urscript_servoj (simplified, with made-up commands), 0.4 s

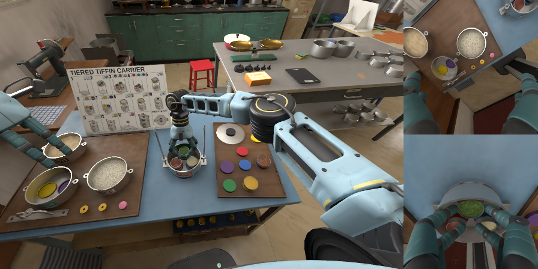R joints 86 7 -106 51 -67 86 -37, 505 -42 54, -32 6 -94, -19 -98 0, 45, tips 19 -30 131, 19 31 131, -19 15 127, -19 -16 128. L joints 104 63 -82 104 -78 109 -89, 444 291 293, 0 0 -100, -68 -73 0, 112, tips 19 86 119, 19 -87 118, -19 -85 119, -19 86 119. Torso joints 663. Base. Head -15 48. Camera 130 -19 582, 64 -17 -75, -26 -97 0
right: servoj([1.4948, 0.1180, -1.8543, 0.8984, -1.1758, 1.4927, -0.6521])
right: rq_move(153)
right: set_thumb([0.019, -0.030, 0.131])
right: set_index([0.019, 0.031, 0.131])
right: set_middle([-0.019, 0.015, 0.127])
right: set_ring([-0.019, -0.016, 0.128])
left: servoj([1.8217, 1.0975, -1.4262, 1.8200, -1.3652, 1.8956, -1.5525])
left: rq_move(0)
left: set_thumb([0.019, 0.086, 0.119])
left: set_index([0.019, -0.087, 0.118])
left: set_middle([-0.019, -0.085, 0.119])
left: set_ring([-0.019, 0.086, 0.119])
set_torso([0.663])
set_base([0.000, 0.000, 0.0000])
set_head([-0.2582, 0.8390])

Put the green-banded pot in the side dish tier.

right: servoj([1.5094, 0.1238, -1.8488, 0.9101, -1.1710, 1.5044, -0.6449])
right: rq_move(143)
right: set_thumb([0.019, -0.034, 0.131])
right: set_index([0.019, 0.032, 0.131])
right: set_middle([-0.019, 0.035, 0.131])
right: set_ring([-0.019, -0.035, 0.131])
left: servoj([1.8212, 1.0965, -1.4266, 1.8180, -1.3658, 1.8954, -1.5537])
left: set_thumb([0.019, 0.087, 0.118])
left: set_index([0.019, -0.086, 0.119])
left: set_middle([-0.019, -0.086, 0.118])
left: set_ring([-0.019, 0.087, 0.118])
set_base([0.000, 0.000, 0.0001])
